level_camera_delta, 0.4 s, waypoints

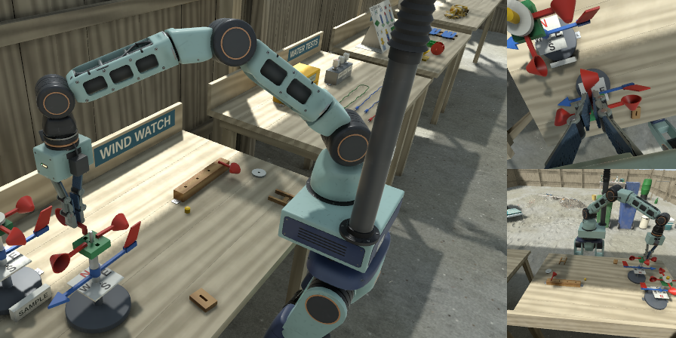R -329 661 838, 2 100 1, 52 -2 86, 7. Base. Camera 919, 5 52 85, 100 -9 0

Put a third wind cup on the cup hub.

R500511501500500500493 B500500500
